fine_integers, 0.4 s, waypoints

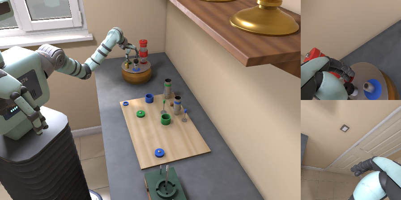R 496 -261 632, 0 0 -100, 100 0 0, 81, tips 13 -10 103, 18 89 104, 3 90 105. L 175 724 211, 0 0 -100, -47 -88 0, 53, tips 12 -7 105, 20 -72 105, 6 -72 105. Base. Camera 841 -446 920, -33 71 -62, 91 42 0
49639,-26118,63175,22206,22183,-4,8060,1261,-1033,10330,1784,8897,10428,339,8962,10529,17504,72359,21071,-30465,7556,-29,5279,1242,-658,10460,2017,-7195,10533,574,-7199,10496,0,0,0

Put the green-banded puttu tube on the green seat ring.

49675,-26088,63171,22214,22194,12,8060,1258,-1031,10331,1784,8896,10429,337,8961,10529,32782,66087,21049,-28205,13927,-61,5333,1249,-619,10457,2014,-7225,10532,570,-7229,10499,-2,-4,-2
